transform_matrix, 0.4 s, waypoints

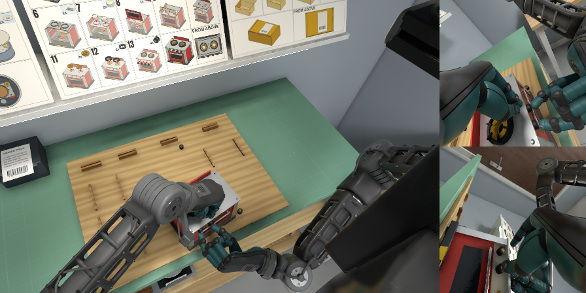R 311 53 118, 99 14 4, -15 93 34, 17, tips 15 24 124, 15 69 125, 6 44 74, -10 40 66. L 350 32 141, 1 -5 -100, -11 99 -5, 0, tips 15 -42 123, 24 -48 125, 6 -49 124, -10 -42 58. Base. Camera 113 222 798, 48 -39 -79, -55 -83 9
right matrix: -0.010 -0.149 0.989 0.311 0.342 0.929 0.143 0.053 -0.940 0.339 0.042 0.118; gripper: 0.017; thumb: 0.015 0.024 0.124; index: 0.015 0.069 0.125; middle: 0.006 0.044 0.074; ring: -0.010 0.040 0.066
left matrix: -0.994 -0.108 0.013 0.350 -0.108 0.993 -0.051 0.032 -0.007 -0.052 -0.999 0.141; gripper: 0.000; thumb: 0.015 -0.042 0.123; index: 0.024 -0.048 0.125; middle: 0.006 -0.049 0.124; ring: -0.010 -0.042 0.058
base: 0.000 0.000 0.000

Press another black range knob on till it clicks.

right matrix: -0.007 -0.149 0.989 0.324 0.342 0.929 0.142 0.052 -0.940 0.339 0.044 0.120
left matrix: -0.994 -0.108 0.009 0.349 -0.108 0.993 -0.053 0.031 -0.003 -0.053 -0.999 0.127; thumb: 0.015 -0.047 0.122; index: 0.023 -0.048 0.124; middle: 0.006 -0.047 0.123
